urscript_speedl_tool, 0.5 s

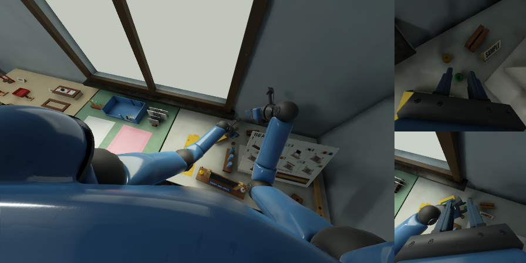R 279 540 426, -14 79 60, 97 0 23, 33. L 274 819 461, 57 78 26, 43 0 -90, 37. Base. Camera 868, 0 87 50, 100 0 0

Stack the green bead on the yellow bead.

speedl(in_tool([0.000, 0.000, 0.000, 0.00, 0.00, 0.00]), a=5) # right
rq_move(165) # right
speedl(in_tool([-0.023, 0.002, 0.045, 0.02, 0.01, 0.00]), a=5) # left
rq_move(155) # left
set_base([0.000, 0.000, 0.000])
